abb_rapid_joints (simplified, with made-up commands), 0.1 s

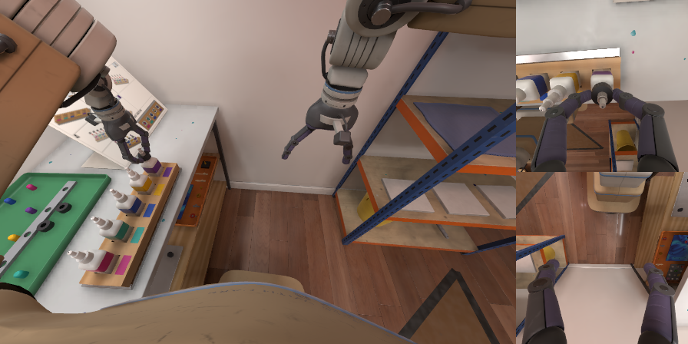R joints 121 5 -102 84 -84 31 78, 397 -100 1067, 0 0 -100, 0 100 0, 126, tips 0 -74 146, 0 74 147. L joints 113 -9 115 83 70 24 19, 438 418 974, 0 1 -100, 100 3 0, 26, tips 0 22 145, 0 -21 146. Torso joints 515. Base. Camera 96 9 1377, 61 7 -79, 11 -99 0
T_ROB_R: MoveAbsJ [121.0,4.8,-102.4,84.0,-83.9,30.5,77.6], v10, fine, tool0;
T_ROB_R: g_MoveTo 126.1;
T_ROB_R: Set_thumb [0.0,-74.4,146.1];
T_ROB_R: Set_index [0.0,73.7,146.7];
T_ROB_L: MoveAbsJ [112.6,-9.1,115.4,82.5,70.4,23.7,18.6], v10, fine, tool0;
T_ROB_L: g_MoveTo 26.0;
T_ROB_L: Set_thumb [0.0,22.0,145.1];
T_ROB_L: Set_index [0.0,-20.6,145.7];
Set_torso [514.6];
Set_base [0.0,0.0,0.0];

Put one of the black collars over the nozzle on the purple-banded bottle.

T_ROB_R: Set_index [0.0,73.6,146.8];
T_ROB_L: MoveAbsJ [112.5,-9.1,115.1,83.0,70.6,22.7,-11.4], v20, fine, tool0;
T_ROB_L: g_MoveTo 11.3;
T_ROB_L: Set_thumb [0.0,-4.9,133.1];
T_ROB_L: Set_index [0.0,18.6,123.4];
Set_base [-0.1,0.1,0.0];
